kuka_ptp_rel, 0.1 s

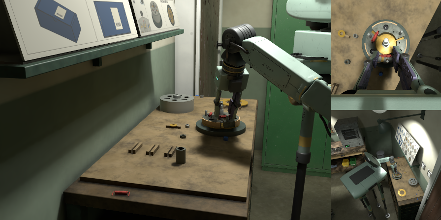R joints -72 86 55 135 56 97 27, 503 -35 943, -5 -37 -93, -99 13 0, 36. Torso joints 583. Camera 995 932 1244, -28 -92 -27, -95 30 -1

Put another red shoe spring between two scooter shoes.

PTP_REL {A1 -0.04, A2 -0.13, A3 0.15, A4 0.10, A5 0.16, A6 -0.03, A7 0.03}
GRIP(28.3)
